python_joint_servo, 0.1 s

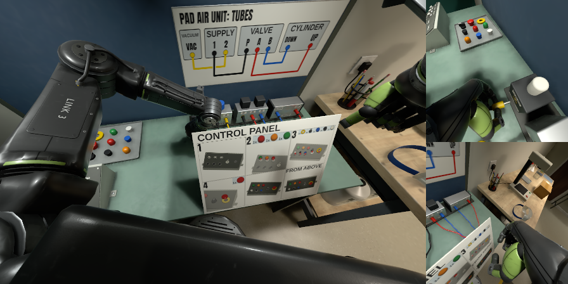R joints 145 58 -108 131 -75 103 -55, 341 -238 322, 0 25 -97, 56 -80 -20, 14, tips 17 27 106, 17 68 107, 6 43 74, -10 40 66, -21 39 60. L joints 99 21 -123 100 77 -81 -158, 495 139 38, 47 -17 -87, 30 -89 34, 2, tips 18 -34 106, 19 -57 108, 7 -46 63, -10 -43 56, -22 -42 51. Torso joints 440. Base. Head 10 55. Camera 94 11 548, 56 10 -82, 17 -99 0
right.servo_j([2.528, 1.004, -1.893, 2.279, -1.315, 1.792, -0.966])
right.gripper.move(0.014)
right.move_thumb(0.017, 0.027, 0.106)
right.move_index(0.017, 0.068, 0.107)
right.move_middle(0.006, 0.043, 0.074)
right.move_ring(-0.010, 0.040, 0.066)
right.move_little(-0.021, 0.039, 0.060)
left.servo_j([1.731, 0.358, -2.147, 1.750, 1.346, -1.406, -2.757])
left.gripper.move(0.002)
left.move_thumb(0.018, -0.034, 0.106)
left.move_index(0.019, -0.057, 0.108)
left.move_middle(0.007, -0.046, 0.063)
left.move_ring(-0.010, -0.043, 0.056)
left.move_little(-0.022, -0.042, 0.051)
torso.move(0.440)
base.move(0.000, 0.000, 0.000)
head.move(0.167, 0.961)

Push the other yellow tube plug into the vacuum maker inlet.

right.move_thumb(0.017, 0.026, 0.106)
right.move_index(0.018, 0.068, 0.107)
left.servo_j([1.727, 0.362, -2.148, 1.725, 1.344, -1.398, -2.781])
left.gripper.move(0.000)
left.move_thumb(0.019, -0.043, 0.101)
left.move_index(0.020, -0.048, 0.103)
left.move_ring(-0.011, -0.044, 0.055)
left.move_little(-0.021, -0.041, 0.051)
head.move(0.166, 0.961)
